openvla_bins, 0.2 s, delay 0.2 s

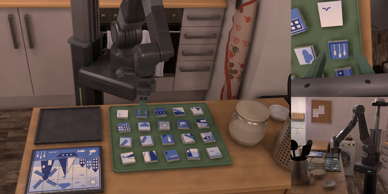R -13 36 1248, -6 80 60, -3 -60 80, 54. Base. Camera 825, 6 -80 -60

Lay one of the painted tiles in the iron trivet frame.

127 135 131 128 129 129 125 128 128 128
